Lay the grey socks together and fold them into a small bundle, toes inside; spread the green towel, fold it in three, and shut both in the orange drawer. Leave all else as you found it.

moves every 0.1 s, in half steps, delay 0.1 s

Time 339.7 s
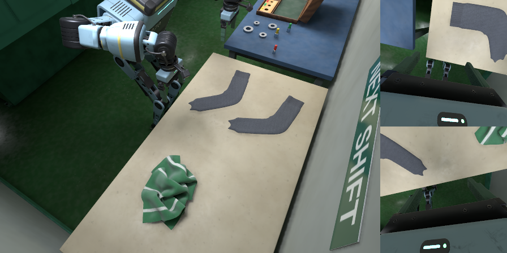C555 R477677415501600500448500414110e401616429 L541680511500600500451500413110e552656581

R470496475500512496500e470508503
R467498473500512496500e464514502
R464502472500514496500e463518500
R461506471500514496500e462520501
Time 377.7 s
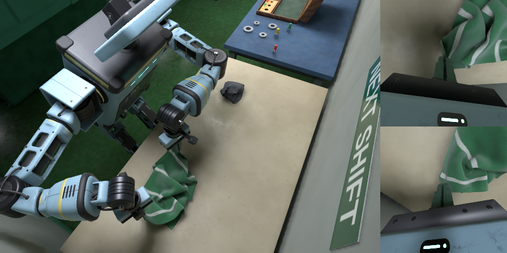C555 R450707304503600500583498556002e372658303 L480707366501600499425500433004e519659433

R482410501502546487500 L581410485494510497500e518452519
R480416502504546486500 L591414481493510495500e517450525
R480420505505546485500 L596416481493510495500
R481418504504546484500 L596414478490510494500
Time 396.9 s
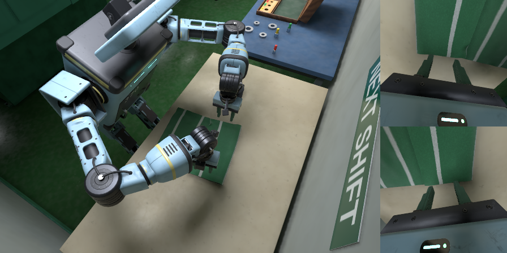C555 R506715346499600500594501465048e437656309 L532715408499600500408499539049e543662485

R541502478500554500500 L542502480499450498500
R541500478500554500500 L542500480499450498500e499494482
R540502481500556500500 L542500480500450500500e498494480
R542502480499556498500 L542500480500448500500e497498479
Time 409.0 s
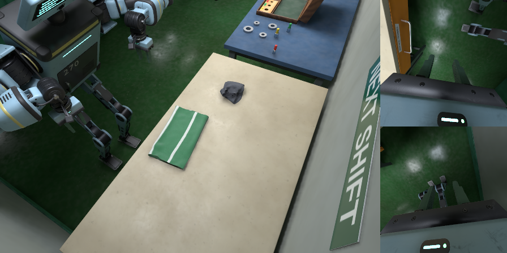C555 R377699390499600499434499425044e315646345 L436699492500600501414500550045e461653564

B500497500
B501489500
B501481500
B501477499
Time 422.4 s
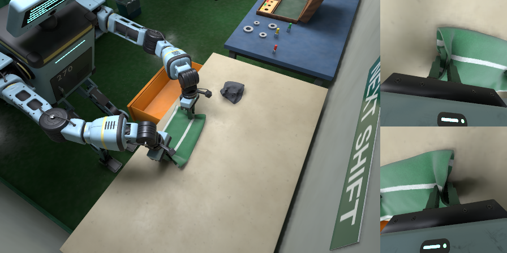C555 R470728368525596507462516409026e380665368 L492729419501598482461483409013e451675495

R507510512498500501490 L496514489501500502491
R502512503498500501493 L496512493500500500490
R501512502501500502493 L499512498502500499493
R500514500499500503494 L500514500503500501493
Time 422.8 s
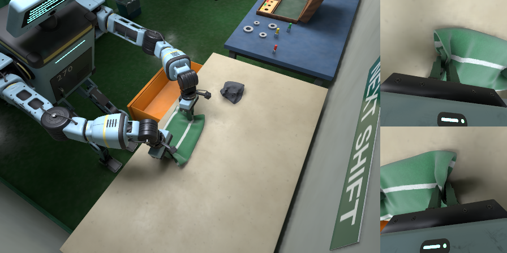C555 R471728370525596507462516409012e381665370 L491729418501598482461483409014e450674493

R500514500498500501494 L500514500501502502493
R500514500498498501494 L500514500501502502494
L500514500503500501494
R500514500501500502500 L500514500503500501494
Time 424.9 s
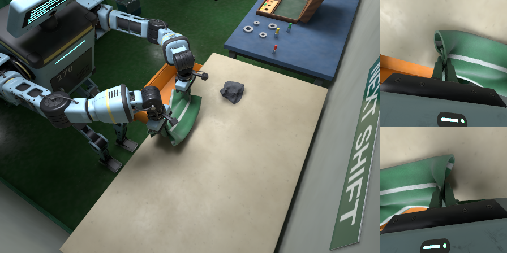C555 R467709388509600498458502409009e386652376 L489709436502600498459499409007e457667507

R478488601504506511500 L487486605504506502500
R488492563502504508500 L490492566
R496498521 L495498524
hold
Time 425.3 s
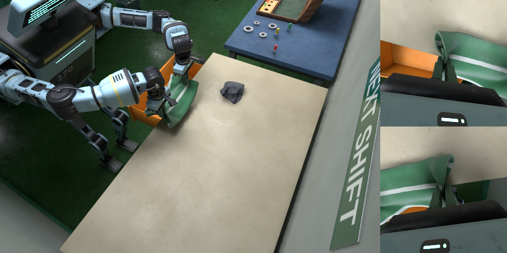C555 R462706408501600500455500411009e389650383 L486706456501600499456500410007e459668527

hold
hold
hold
hold
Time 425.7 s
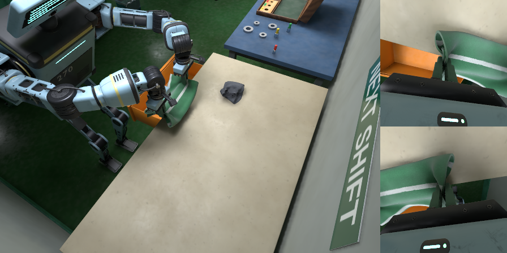C555 R462706408500600500455500411009e389650383 L486706456500600500456500410007e459668527

hold
hold
hold
Re500510500
Re500522500
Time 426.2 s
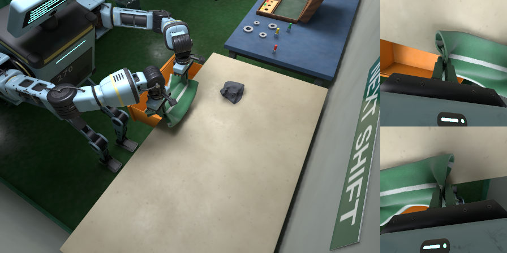C555 R463706408500600500455500411009e389651383 L486706456500600500456500410007e459668527

Re501528502
Re502530503
R493502520 L496502521501502502500
R480508560498502501500 L486506564503506501500
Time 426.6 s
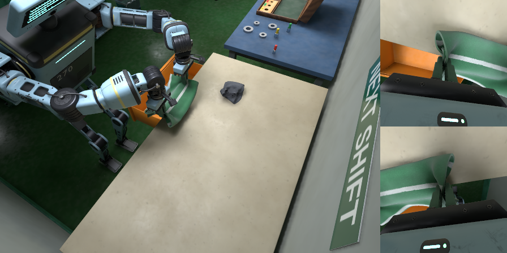C555 R462706408500600500455500411009e389656383 L486706457500600500456500410007e459668527

R469510594498504501500 L479510598502506499500
R464512609498506501500 L474512610500506500500
R464514605501506502500 L472516607501506502500
R462522598501504502500 L473522601501506502500
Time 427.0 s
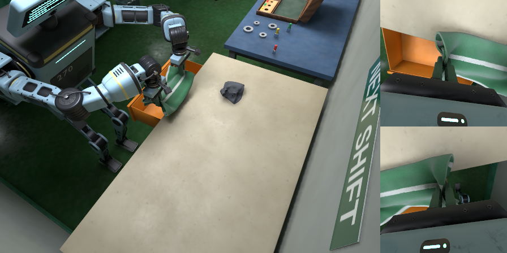C555 R456709428500600499452499412009e391659386 L482708477500600500452500412007e457670545

R462534589500504504500 L471534593503506501500e464498597
R461550583497502506500 L471548584504504502500e463496584
R463562568497500506500 L471564570
R469574550497500506500 L477576553502502503500
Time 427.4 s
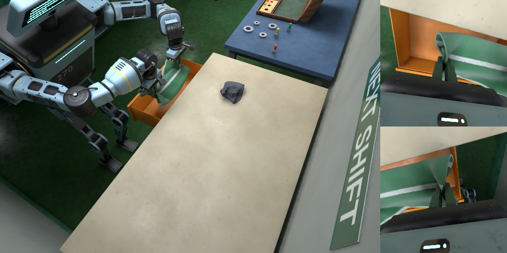C555 R448717447497600498451497413009e393664394 L475717496499600501450500414007e450670565

R479582531497500506500 L483582535502500503500
R488586516496500505500 L492584521
R496588505496500505500e497536523 L497584511503502501500
R500586500 L500584504503502501500
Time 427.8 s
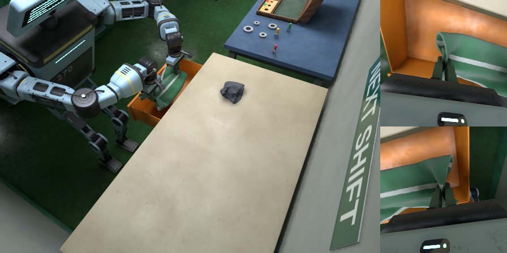C555 R443734454494600497451494413009e393674400 L472735502497600502450500413007e444674573

R502580496498500504500 L502580499
R501572495498500504500 L503572498503500501500
R505564493 L506562499
R507556491 L508552498e504514484
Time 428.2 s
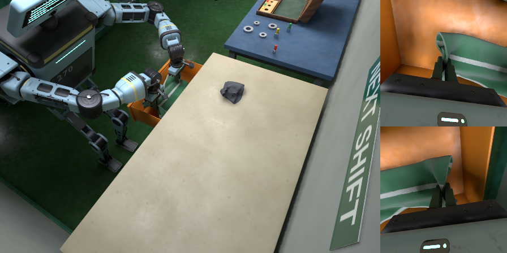C555 R444751454491600496450492414009e392681406 L472751502495600503450500414007e444680570

R508548490498500501500 L510546497
R510544489 L512542493
R510534489 L509534495
R505518493 L506516499
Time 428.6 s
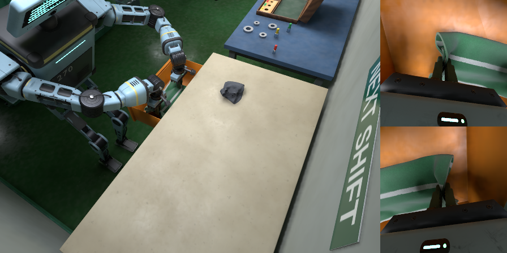C555 R445761453491599496450492414009e391686411 L474761501495600503450500414007e444684567

hold
hold
hold
L500500500
R500500496498500501540 L500500500500502500540
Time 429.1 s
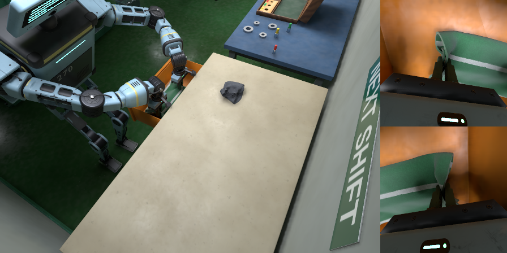C555 R446762453491600495450492414009e390687412 L474762501496600503450500414007e444685566

R499498494498500501540 L504498507500500500540
R497496495500500500533 L508496514500500500540
R497494495 L511492519500500500540
R496490493 L512490521500500500540
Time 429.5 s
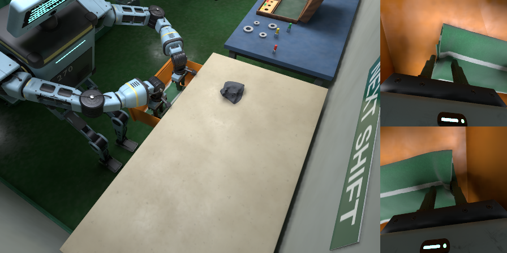C555 R446762452491599495450491414045e390687411 L475762502496600503450500414046e444684567

R496470493501500497500 L510470517499500498540
R498440497503500494500 L505442509498500497533
R498414497503500494500 L498414501498500497500
R494400494503500494500 L497398499498500497500
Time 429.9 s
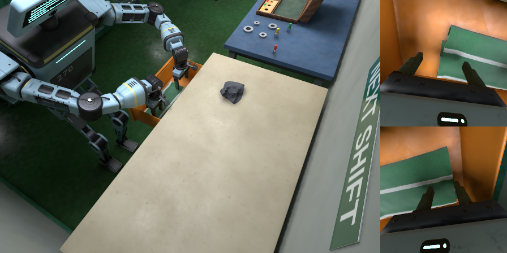C555 R445755451494600496450493414050e390684404 L477755506497600502450500414104e443681571

R489392490503500494500 L498390501
R485386483504500495500e500446449 L498386501499500498500
R475392468502500496500 L508392493
R461404449 L524406481499498498500
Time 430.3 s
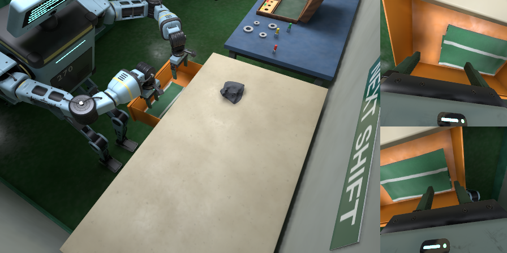C555 R443732448498600499450498413050e391675393 L477732506499600501450500414108e443673575

R445430426502500499500 L543432466500494500500e530488460
R435456408 L559456454498494501500e538494438
R429474398 L568472446500494500500e538500429
R426478397 L571478447500494500500
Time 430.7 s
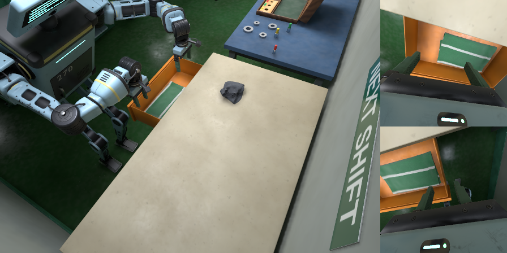C555 R432716434501600500450500413050e383669374 L485716500500600500452500412108e449670567

R426480397e419488409 L569480448500492500500
R425480396e410484414 L569480448500492500500
R425480396 L571480447501494497500
R425480396 L573478446501494497500
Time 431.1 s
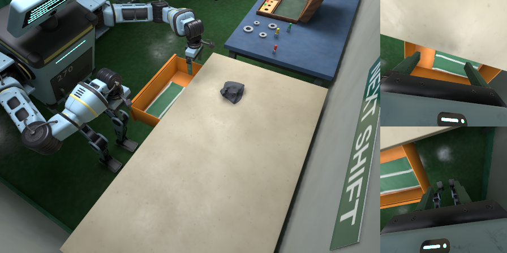C555 R416711412501600500450500413050e366666354 L501711488499600500457499410108e456669550

R432482408 L581484444497494490500
R446484423 L593490437492494479500
R464490450 L600502437488496468500
R483496475498500501500 L604510439482498457500e501494453
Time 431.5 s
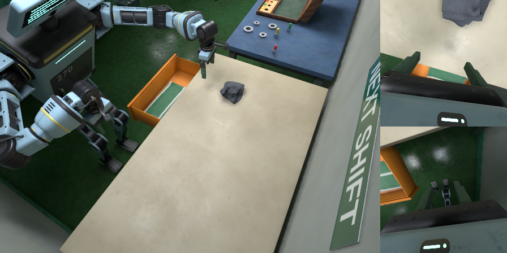C555 R402706392500600500450500413050e345664342 L518707476505600497461500408108e460665530

R496500493 L606514443481500451500
R500500500 L606516443480500449500
L576514456485500462500
L536506479493500481500
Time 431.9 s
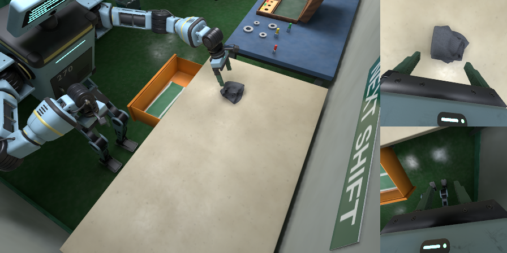C555 R400706389500600499450500413050e342664340 L540710463536592485462500408108e459665519

hold
hold
L500502500499500498500
hold
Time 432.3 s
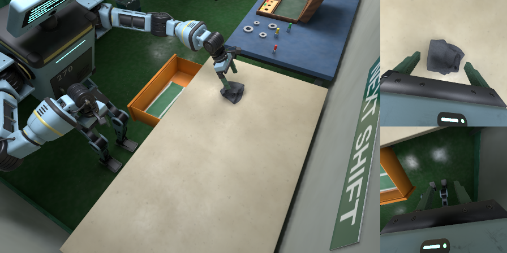C555 R400706389500600499450499413050e342664340 L544710460544588482462500408108e459666517

L502508499499500498500
L508536493497500495500
L512564488495500491500
L511574487496502489500
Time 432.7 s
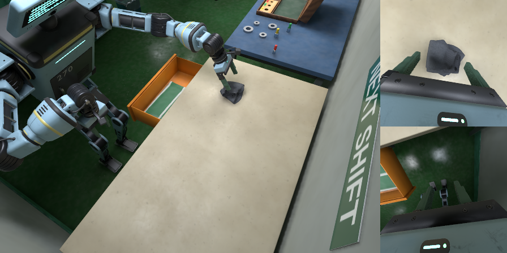C555 R400706389500600499450499413050e342664340 L545713460545587481462500408108e459668517

L508564490497502490500
L504550495
L501536497
L500520500
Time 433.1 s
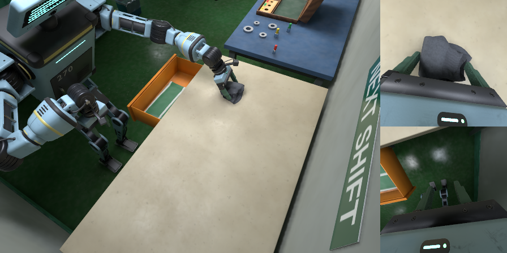C555 R400706389500600499450499413050e342664340 L547727458550584478461500408108e457675515

hold
L502512503
hold
hold
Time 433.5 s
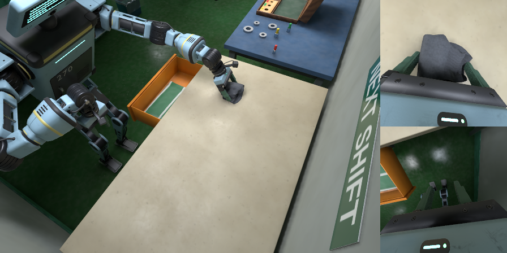C555 R400706389500600499450500413050e342664340 L546729457550583477461498408108e457676515

L500512504504498500490
L500510504504498500490
L500510504504498500490
L501510506504500500490
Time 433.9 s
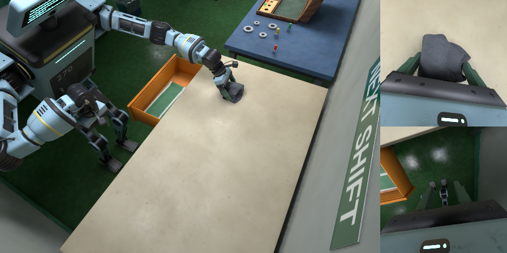C555 R400706389500600499450500413050e342664340 L546729457551583477461498408095e457676515

L501510506504500500490
L501510506504500502490
L500510504504500502490
L500510504504500500490
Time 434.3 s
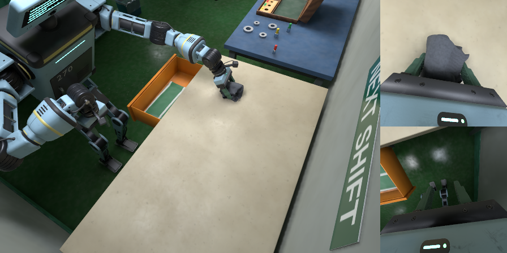C555 R400706389500600499450500413050e342664340 L546729457550583477461498408075e457676515

L500510504504498500490
L501510506503498501490
L500512504503500501490
L500512504504500500490
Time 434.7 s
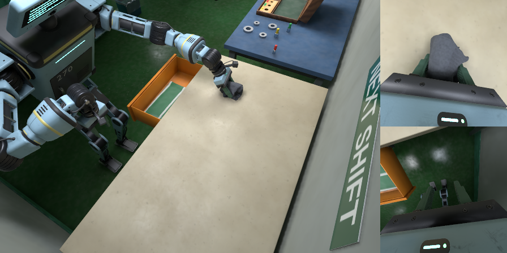C555 R400706389500600499450500413050e342664340 L546729457551583477461498408056e457676515

L500510504505500501490
L501512506504500502490
L501512506503500501490
L500508504503500501490
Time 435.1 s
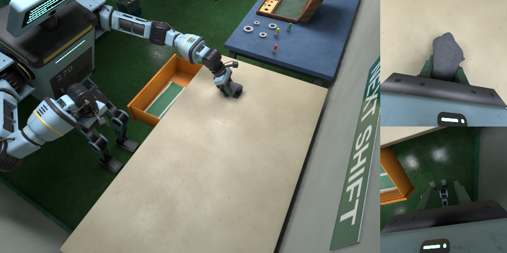C555 R400706389500600499450500413050e342664340 L547729457551583477461499408038e456676514

L500508504503500501490
L499508503503500501490
L499508503503498501490
L499508503503500501490
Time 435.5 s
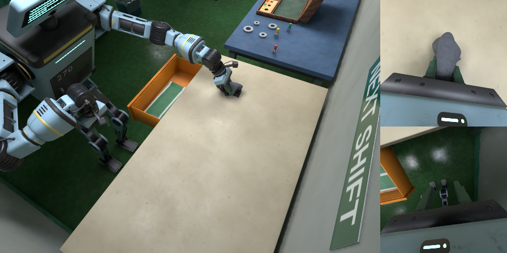C555 R400706389500600499450500413050e342664340 L547729457551583478461499408025e457676515

L499508503501500502490
L499510503501500502490
L499510503501500502490
L499508503503500501490
hold
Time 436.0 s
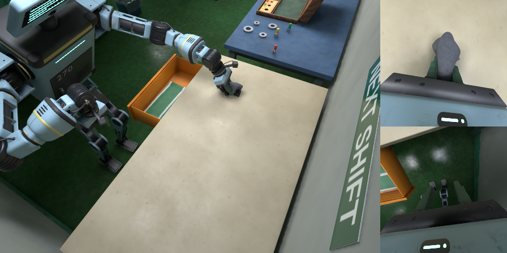C555 R400706389500600499450500413050e342664340 L547729457551583477461499408022e457676515

hold
hold
hold
hold
L498506501
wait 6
L493476504504500507500
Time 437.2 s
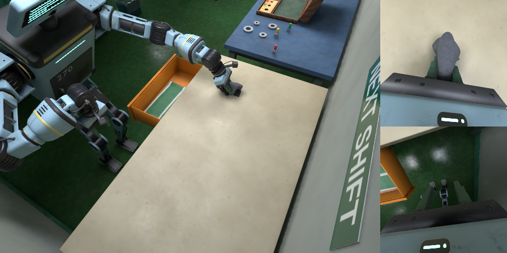C555 R400706389500600499450499413050e342664340 L547729457551583478461500408022e457676515

L486446508504500511500
L484426512505502513500e513456514
L479426515508504514500e511454515
L466432529515514517500
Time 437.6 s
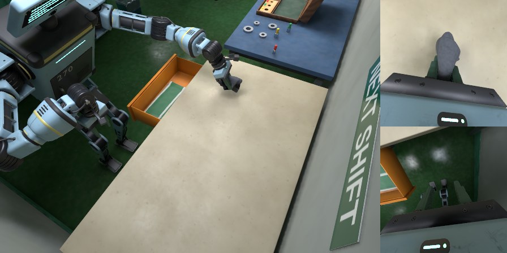C555 R400706389500600499450499413050e342664340 L544717459545587481461500408022e458671517

L449446548522526522500
L441466565526536524500
L433484572526544524500
L430496574524548525500
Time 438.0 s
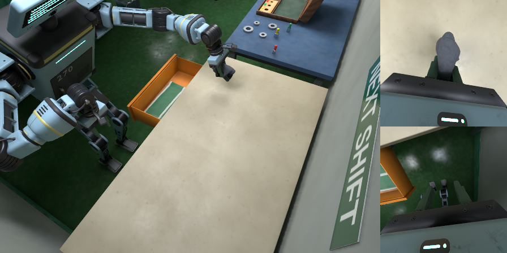C555 R400706389500600499450500413050e342664340 L533707470528595488443507418022e460664525

L431500575523550528500
L431500575520552530500e496490553
L434498569516548528500
L457498546511532519500
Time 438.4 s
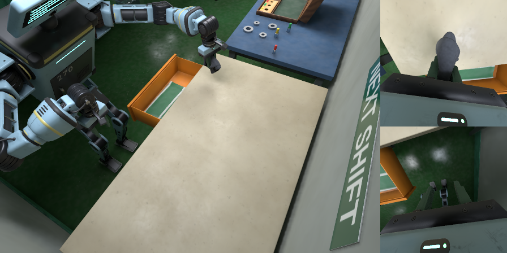C555 R400706389500600499450500413050e342664340 L518707485507600497417504444021e459664538

hold
L498502501
hold
L498500501498502501500
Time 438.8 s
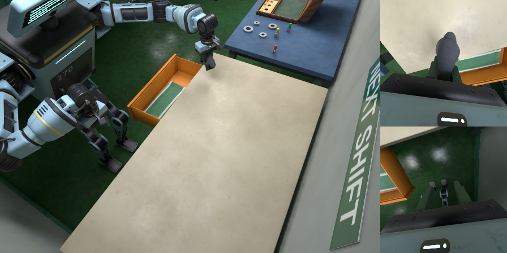C555 R400706389500600499450499413050e342664340 L515707489501600500412501452021e459663542

L494502506498506501500
L473508530500526500500
L449514555501548502500
L436516570501558502500
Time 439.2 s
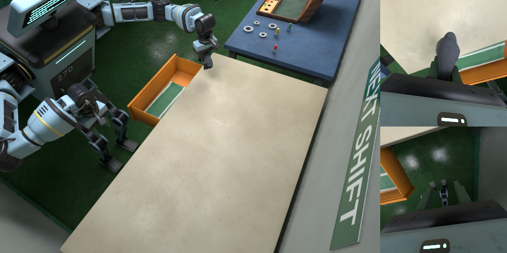C555 R400706389500600499450500413050e342664340 L511708493501600500407501464021e458664546

L433518572501560502500
L433518572499560503490
L435520571499560503500
L437534567501558502500e449488583
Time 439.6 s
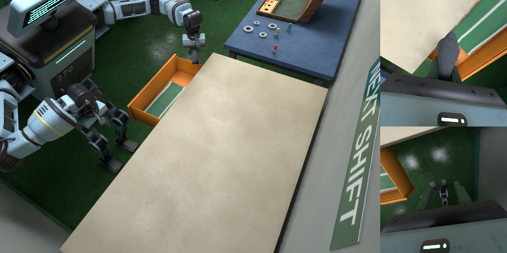C555 R400706389500600499450500413050e342664340 L497711509500600499400500506020e450666567

L442552559501554502500
L459574540501542502500
L475592521500528500500
L485600511500518500500
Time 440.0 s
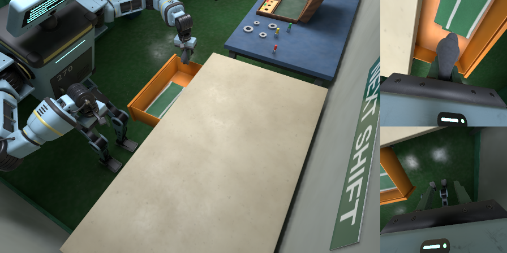C555 R400706389500600499450500413050e342664340 L486724519500600500408500539019e440664581

L488598507500516500500
L490592506500514500500
L491584505500510500500
L493574504500508500500
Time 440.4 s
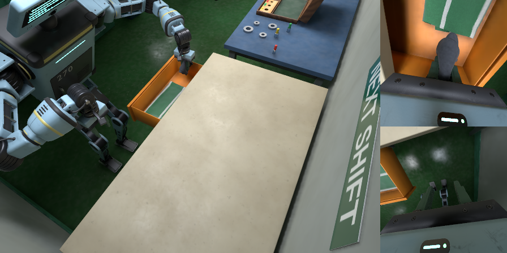C555 R400706389500600499450499413050e342664340 L484745521499600499412500548019e439670581

L497564502500506500500
L500554500
L500548500e508512486
L498546501
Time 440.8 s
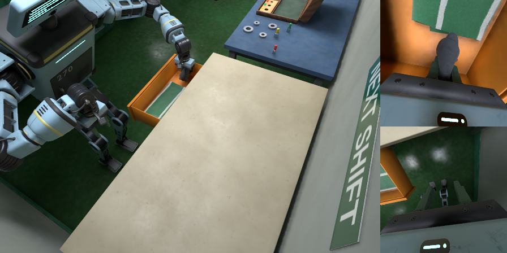C555 R400706389500600499450499413050e342664340 L483758521499600499414500550019e439675579

L500540500
L498526501
hold
hold
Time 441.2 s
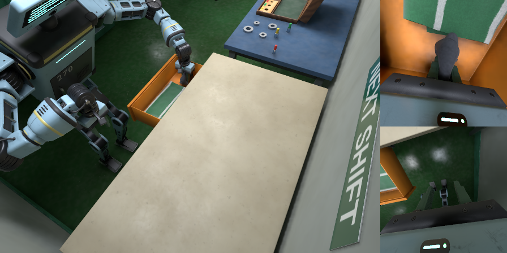C555 R400706389500600499450499413050e342664340 L483765521499600499413500550019e440677577

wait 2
L500502500502502499540
L500500500502502499540
L500500500500500500540
L502498499500500500540
